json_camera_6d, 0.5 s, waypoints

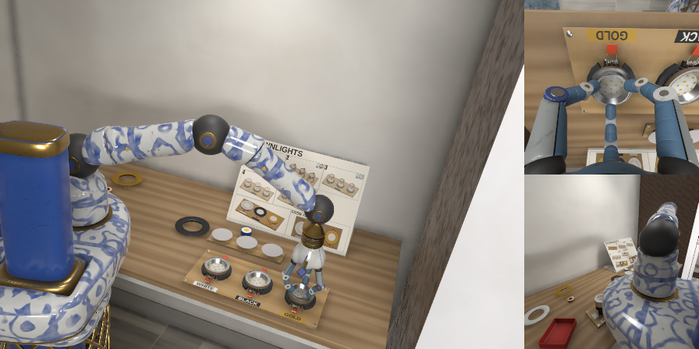R 110 308 1308, -13 88 46, -66 -42 63, 41, tips 0 -27 146, 25 15 146, -26 13 146. Base. Camera 899, 13 -88 -45
{"arm": {"position": [0.110, 0.308, 1.308], "rotation": [-0.744, 0.220, -0.631, -0.656, -0.420, 0.627], "gripper": 0.041, "thumb": [0.000, -0.027, 0.146], "index": [0.025, 0.015, 0.146], "middle": [-0.026, 0.013, 0.146]}, "base": [0.000, 0.000, 0.000]}

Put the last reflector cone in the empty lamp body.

{"arm": {"position": [0.109, 0.312, 1.310], "rotation": [-0.744, 0.213, -0.633, -0.655, -0.418, 0.630], "gripper": 0.027, "thumb": [0.000, -0.028, 0.145], "index": [0.023, 0.014, 0.145], "middle": [-0.023, 0.013, 0.145]}, "base": [0.000, 0.000, 0.000]}
